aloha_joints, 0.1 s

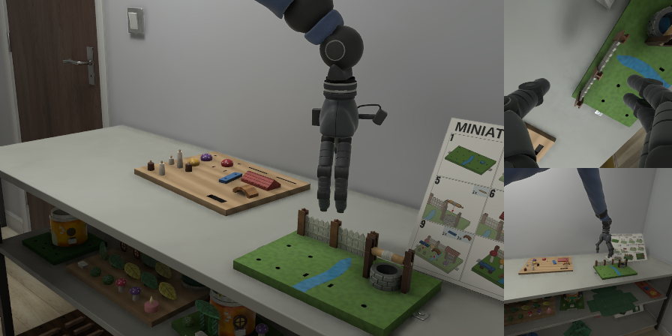R joints -8 125 -55 79 -26 43 -102, 352 -1082 133, 4 -3 -100, -97 -23 -3, 112, tips 0 -68 177, 15 67 178, -15 67 178. Torso joints 609. Base. Camera -588 -1389 475, 85 44 -30, 47 -88 2
[-0.135, 2.187, -0.965, 1.379, -0.456, 0.747, -1.777, 0.74, 0.000, -0.068, 0.177, 0.015, 0.067, 0.178, -0.015, 0.067, 0.178, 0.609, 0.000, 0.000, 0.000]

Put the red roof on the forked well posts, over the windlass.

[-0.182, 2.232, -0.906, 1.457, -0.432, 0.726, -1.840, 0.74, 0.000, -0.068, 0.177, 0.015, 0.066, 0.178, -0.015, 0.067, 0.178, 0.609, 0.000, 0.000, 0.000]
